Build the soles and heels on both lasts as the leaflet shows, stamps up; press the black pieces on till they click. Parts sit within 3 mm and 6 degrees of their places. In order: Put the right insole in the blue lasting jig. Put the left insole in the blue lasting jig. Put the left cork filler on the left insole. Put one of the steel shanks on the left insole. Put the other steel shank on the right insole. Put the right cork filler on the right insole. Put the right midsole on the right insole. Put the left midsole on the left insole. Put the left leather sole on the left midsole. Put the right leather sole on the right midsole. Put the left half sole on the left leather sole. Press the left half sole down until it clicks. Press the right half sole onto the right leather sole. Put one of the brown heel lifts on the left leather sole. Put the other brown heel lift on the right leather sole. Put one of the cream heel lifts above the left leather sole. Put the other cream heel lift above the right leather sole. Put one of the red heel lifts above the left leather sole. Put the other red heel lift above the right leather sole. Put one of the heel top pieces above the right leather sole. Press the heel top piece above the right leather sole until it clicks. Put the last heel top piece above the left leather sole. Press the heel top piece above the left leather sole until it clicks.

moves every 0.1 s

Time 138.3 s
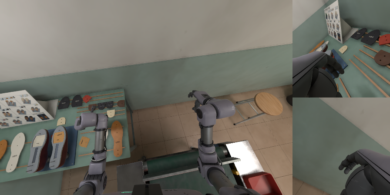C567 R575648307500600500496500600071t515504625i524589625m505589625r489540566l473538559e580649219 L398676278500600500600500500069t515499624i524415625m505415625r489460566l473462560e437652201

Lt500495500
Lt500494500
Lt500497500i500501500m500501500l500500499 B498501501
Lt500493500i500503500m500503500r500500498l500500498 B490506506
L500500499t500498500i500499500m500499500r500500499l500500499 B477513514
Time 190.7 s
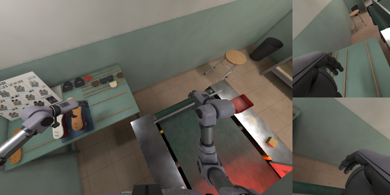C567 R575648307500600500496500600071t515504625i524589625m505589625r489540566l473538559e580649219 L389660295498600499439498420077t515499624i525407625m505407625r489460566l473462559e362588200

L543483508501473498500
L538484509501473499500
L534486508501476500500
L532487507500478500500
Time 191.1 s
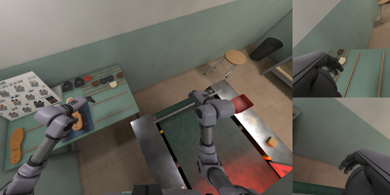C567 R575648307500600500496500600071t515504625i524589625m505589625r489540566l473538559e580649219 L406653299500600501473501404077t515499624i525407625m505407625r489460566l473462559e382624198

L532488506499479500500
L526491505499483500500
L520493503499488501500
L510496501499494501500
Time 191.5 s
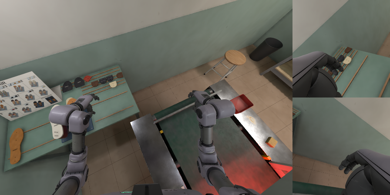C567 R575648307500600500496500600071t515504625i524589625m505589625r489540566l473538559e580649219 L418649301501600501501501400077t515499624i525407625m505407625r489460566l473462559e418648211

hold
hold
L500501500499500500500
hold
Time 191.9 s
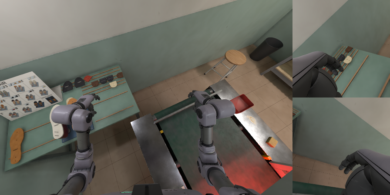C567 R575648307500600500496500600071t515504625i524589625m505589625r489540566l473538559e580649219 L420648301500600500504500400077t515499624i525407625m505407625r489460566l473462559e422649213

hold
hold
B502504505
B507512514
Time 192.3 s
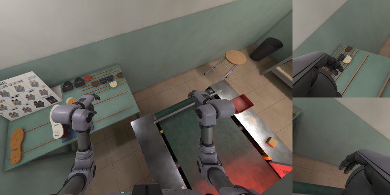C567 R575648307500600500496500600071t515504625i524589625m505589625r489540566l473538559e580649219 L420648301500600500504500400077t515499624i525407625m505407625r489460566l473462559e422649213

B512522526
B518531538
B522539548
B526546557
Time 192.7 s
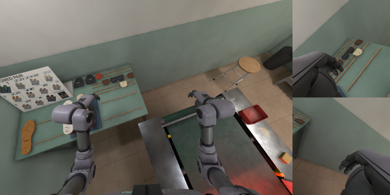C567 R575648307500600500496500600071t515504625i524589625m505589625r489540566l473538559e580649219 L420648301500600500504500400077t515499624i525407625m505407625r489460566l473462559e422649213

B528553564
B530558571
B532561575
B532562576
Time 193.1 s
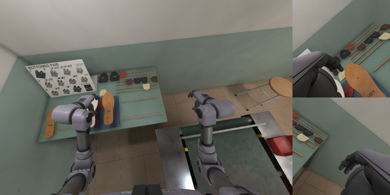C567 R575648307500600500496500600071t515504625i524589625m505589625r489540566l473538559e576649223 L420648301500600500504500400077t515499624i525407625m505407625r489460566l473462559e418649212

B532561574
B531559571
B529554566
B526548560
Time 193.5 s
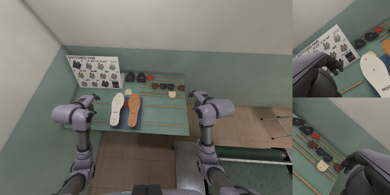C567 R575648307500600500496500600071t515504625i524589625m505589625r489540566l473538559e577649222 L420648301500600500504500400077t515499624i525407625m505407625r489460566l473462559e419649212

B522542552
B518533541
B514525531
B509515519
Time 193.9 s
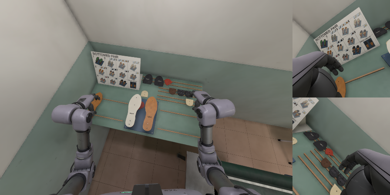C567 R575648307500600500496500600071t515504625i524589625m505589625r489540566l473538559e580649219 L420648301500600500504500400077t515499624i525407625m505407625r489460566l473462559e422649213

hold
hold
hold
hold
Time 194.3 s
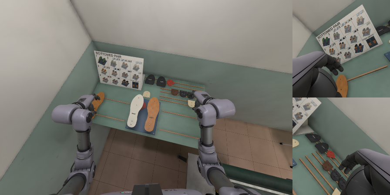C567 R575648307500600500496500600071t515504625i524589625m505589625r489540566l473538559e580649219 L420648301500600500504500400077t515499624i525407625m505407625r489460566l473462559e422649213

hold
hold
hold
hold
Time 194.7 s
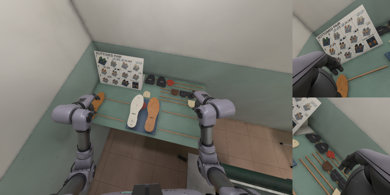C567 R575648307500600500496500600071t515504625i524589625m505589625r489540566l473538559e580649219 L420648301500600500504500400077t515499624i525407625m505407625r489460566l473462559e422649213

L494509503500493500500
L486520506500485500500
L479533509500477500500
L473541512500471500500
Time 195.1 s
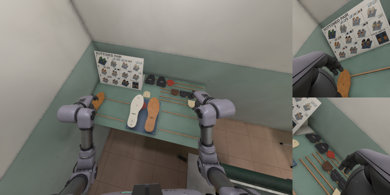C567 R575648307500600500496500600071t515504625i524589625m505589625r489540566l473538559e580649219 L415656303501600500523500403077t515499624i525407625m505407625r489460566l473462559e425650211

L470546514500467500500
L469546514500466501500
L469546514500466501500
L468548514501465501500
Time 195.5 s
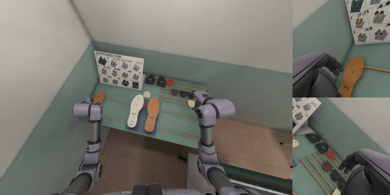C567 R575648307500600500496500600071t515504625i524589625m505589625r489540566l473538559e580649219 L402675309501600499566499425077t515499624i525407625m505407625r489460566l473462559e430651214

L468547514501466501500
L469546514500466501500
L471542513500469501500
L476536512500473501500
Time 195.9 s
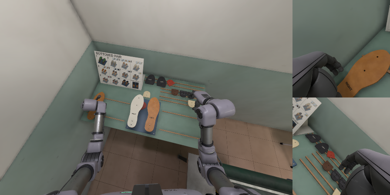C567 R575648307500600500496500600071t515504625i524589625m505589625r489540566l473538559e580649219 L391692314501600500591499458077t515499624i525407625m505407625r489460566l473462559e431649226

L482527508500479501500
L488518506501486501500
L494509503501493501500
hold
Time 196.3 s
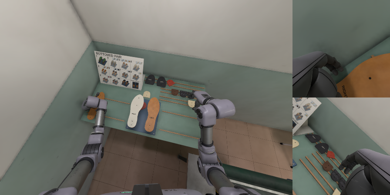C567 R575648307500600500496500600071t515504625i524589625m505589625r489540566l473538559e580649219 L384702317500600501599500484077t515499624i525407625m505407625r489460566l473462559e430646234

hold
hold
hold
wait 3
L501507500
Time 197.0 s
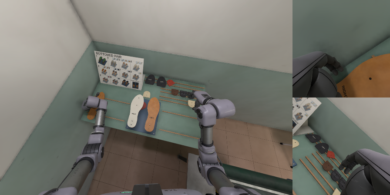C567 R575648307500600500496500600071t515504625i524589625m505589625r489540566l473538559e580649219 L384702318500600501599500484077t515499624i525407625m505407625r489460566l473462559e430646234

L501513500
L501515499
L501513499499500500500
L500508500
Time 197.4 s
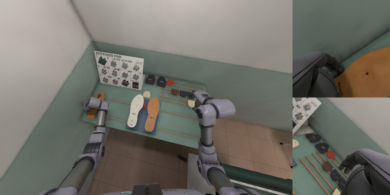C567 R575648307500600500496500600071t515504625i524589625m505589625r489540566l473538559e580649219 L384708317500600500599500484077t515499624i525407625m505407625r489460566l473462559e431646235

hold
hold
hold
Lt500498500i500503500m500502500
Lt500495500i499506500m500505500
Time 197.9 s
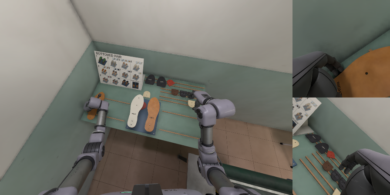C567 R575648307500600500496500600071t515504625i524589625m505589625r489540566l473538559e580649219 L384708317500600500599500484075t515498624i525409625m505408625r489460566l473462559e431645236

Lt500495500
Lt500495500i499506500m500505500
Lt500495500i499506500m500505500
Lt500495500i500501500m500505500
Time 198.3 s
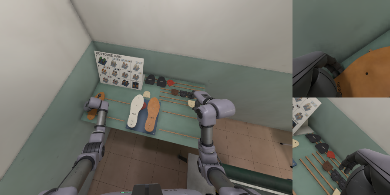C567 R575648307500600500496500600071t515504625i524589625m505589625r489540566l473538559e580649219 L384708317500600500599500484064t515493624i524415625m505414625r489460566l473462559e431645236

Lt500501500m500505500
Lt500501500m500501500
Lt501484499i499509500m500507499r500500499l500500499
Lt502465495i499517499m500514497r500500497l500500497
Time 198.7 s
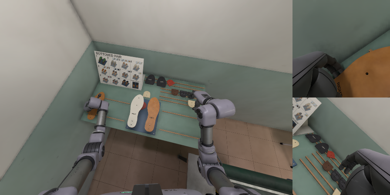C567 R575648307500600500496500600071t515504625i524589625m505589625r489540566l473538559e580649219 L384708317500600500599500484061t515492624i524415625m505416625r489460565l473462559e431645236

Lt503454489i498523497m500520495
Lm500520495r500500497
Lt505456488i498525496m500522494r500500497l500500498
Ll500500498
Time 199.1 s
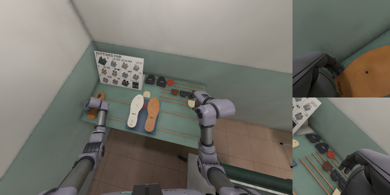C567 R575648307500600500496500600071t515504625i524589625m505589625r489540566l473538559e580649219 L384708317500600500599500484058t513490624i524415625m505417625r489460561l473462555e431645236

Lt506457488r500500497l500500498
L501499500l500499498
L503490501501499500500t507457488r500499497l500499498
L506478502501498500500
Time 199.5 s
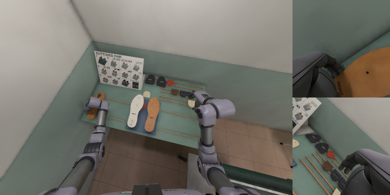C567 R575648307500600500496500600071t515504625i524589625m505589625r489540566l473538559e580649219 L385706318500600501599500485058t514490624i524415625m505417625r488459558l473461553e431646236

L510463503502496500500r500499498l500499498
L513453504502495500500
L515447504503495499500
L516446505503495499500r500498499l500499499
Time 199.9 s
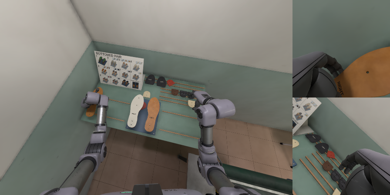C567 R575648307500600500496500600071t515504625i524589625m505589625r489540566l473538559e580649219 L390689319500600503600500491058t515490625i524415625m505417625r488459556l472461551e434646235

L514451505502495500500
L512459504501496500500
L508471503501497499500
L505480502
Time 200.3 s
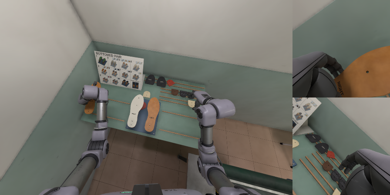C567 R575648307500600500496500600071t515504625i524589625m505589625r489540566l473538559e580649219 L395672320500600506600500497058t515490625i524415625m505417625r488457556l472460551e437645239

L503490501500499500500
hold
hold
hold
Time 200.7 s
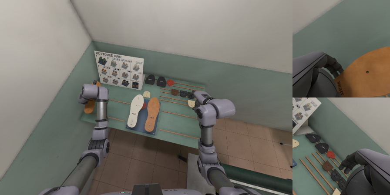C567 R575648307500600500496500600071t515504625i524589625m505589625r489540566l473538559e580649219 L395670321500600506600500498058t515490625i524415625m505417625r488457556l472460551e437644240

B500499500
B497494498
L500500500 B492485496
B486474492
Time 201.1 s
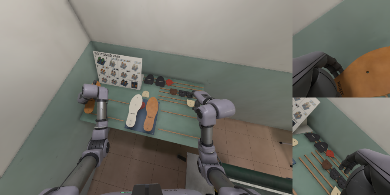C567 R575648307500600500496500600071t515504625i524589625m505589625r489540566l473538559e580649219 L395669321500600506600500498058t515490625i524415625m505417625r488457556l472460551e438644240

B481463489
B476454487
B473448485
B471444484
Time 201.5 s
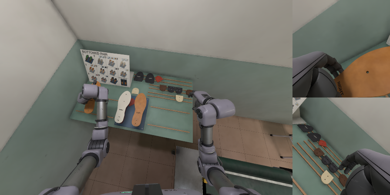C567 R575648307500600500496500600071t515504625i524589625m505589625r489540566l473538559e577649221 L395670321500600506600500498058t515490625i524415625m505417625r488457556l472460551e434644241

B469441483
B469441483
B470443483
B472447484
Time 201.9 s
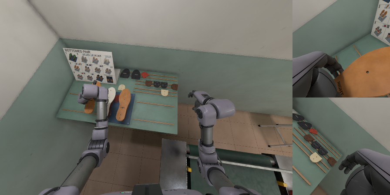C567 R575648307500600500496500600071t515504625i524589625m505589625r489540566l473538559e577649220 L395670321500600506600500498058t515490625i524415625m505417625r488457556l472460551e434644241

B475453486
B479460488
B483468491
B489479494
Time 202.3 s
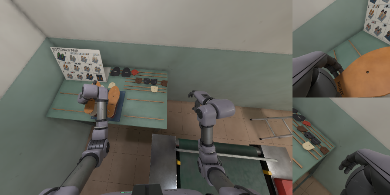C567 R575648307500600500496500600071t515504625i524589625m505589625r489540566l473538559e579649219 L396670321500600506600500498058t515490625i524415625m505417625r488457556l472460551e436644241

B495490497
hold
hold
hold
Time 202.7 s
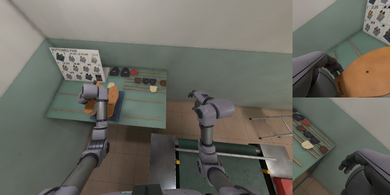C567 R575648307500600500496500600071t515504625i524589625m505589625r489540566l473538559e580649219 L395669321500600506600500498058t515490625i524415625m505417625r488457556l472460551e438644240

hold
hold
hold
L499506499500503500500
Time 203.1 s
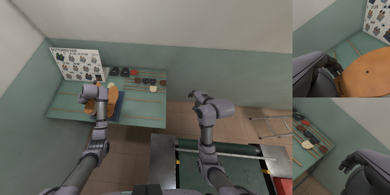C567 R575648307500600500496500600071t515504625i524589625m505589625r489540566l473538559e580649219 L395670321500600506600500497058t515490625i524415625m505417625r488457556l472460551e437644240

L499512497499506500500
L499513497
L500509499
L500508500
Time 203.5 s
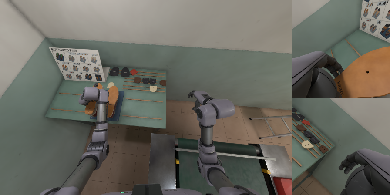C567 R575648307500600500496500600071t515504625i524589625m505589625r489540566l473538559e580649219 L395675320501600505600500493058t515490625i524415625m505417625r488457556l472460551e437646238

L500508500
L500510500
L500511500
L500509500
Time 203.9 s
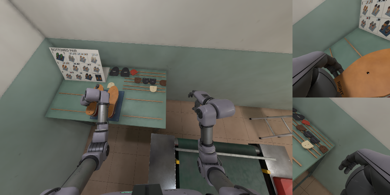C567 R575648307500600500496500600071t515504625i524589625m505589625r489540566l473538559e580649219 L395678320501600505600500493058t515490625i524415625m505417625r488457556l472460551e437646237

L500505500
L500503500
L501502500500501499500
L501502500
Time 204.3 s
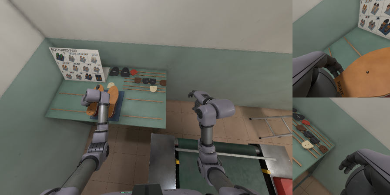C567 R575648307500600500496500600071t515504625i524589625m505589625r489540566l473538559e580649219 L395680320501600505600499492058t515490625i524415625m505417625r488457556l472460551e437646236

L500501500500500500500
L500501500
hold
Lt503457488m500521496
hold
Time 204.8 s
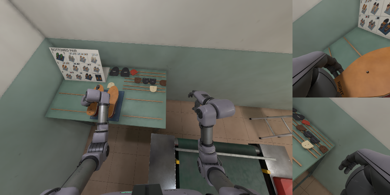C567 R575648307500600500496500600071t515504625i524589625m505589625r489540566l473538559e580649219 L395681320501600505600499492058t515490625i524415625m505417625r488457556l472460551e437646236

hold
hold
hold
hold
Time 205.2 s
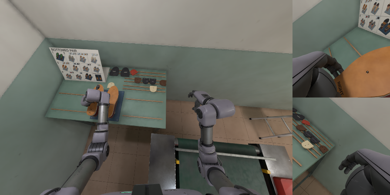C567 R575648307500600500496500600071t515504625i524589625m505589625r489540566l473538559e580649219 L395681320501600505600499492058t514490624i524415625m505417626r488457556l472460551e437646236

hold
L500500501t502477497i499513499m500511498
Lt501500500i500501500m500501500
Lt500501500i500499500m500499500
hold
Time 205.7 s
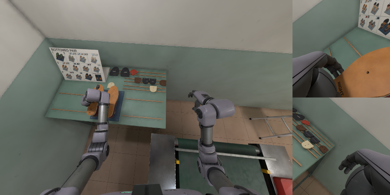C567 R575648307500600500496500600071t515504625i524589625m505589625r489540566l473538559e580649219 L395681320501600505600499492062t514492624i524414625m505416626r488457556l472460551e437646237

Lt500499500i500499500m500499500
Lt500499500i500499500m500499500
Lt500504500i500495500m500495500
Lt500508499i501492500m500492500r500502505l500501504
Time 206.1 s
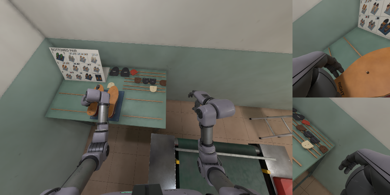C567 R575648307500600500496500600071t515504625i524589625m505589625r489540566l473538559e580649219 L395681320501600505600499492065t514493624i524412625m505414626r488457556l472460551e437646237

Lt501509500i501491500m500491500r500501505l501503505
Lt501504500i500496500m500496500r500501505l501502506
L500498499t501500500r500501505l500501505
L500493499t500498500i500502500m500502500r500501505
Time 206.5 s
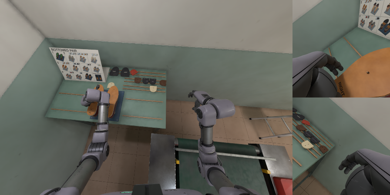C567 R575648307500600500496500600071t515504625i524589625m505589625r489540566l473538559e580649219 L395680320501600505600499492079t515500624i525404625m505407626r489459563l473462558e437646236

L499486500i500503500r500501504l500500502
L499479501i500503500
L500477501
L501480500
